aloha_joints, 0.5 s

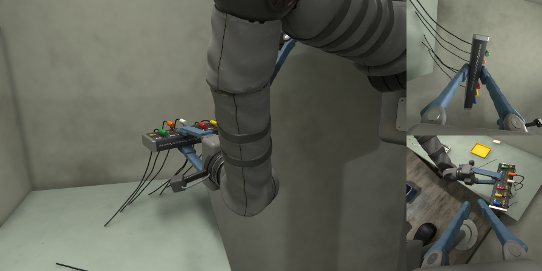R joints 157 -15 -130 102 33 37 -91, 327 271 312, -9 64 -77, 99 14 0, 18. L joints -12 112 -54 132 -60 -88 97, 418 421 192, 96 -26 9, -9 2 100, 24. Camera -161 899 417, 71 -65 -28, -69 -73 -5
[-0.215, 1.954, -0.937, 2.301, -1.054, -1.538, 1.686, 0.19, 2.746, -0.257, -2.266, 1.779, 0.576, 0.639, -1.584, 0.15]

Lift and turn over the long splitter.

[-0.219, 2.096, -0.974, 2.150, -1.494, -1.640, 2.145, 0.00, 2.747, -0.257, -2.265, 1.780, 0.577, 0.638, -1.584, 0.15]
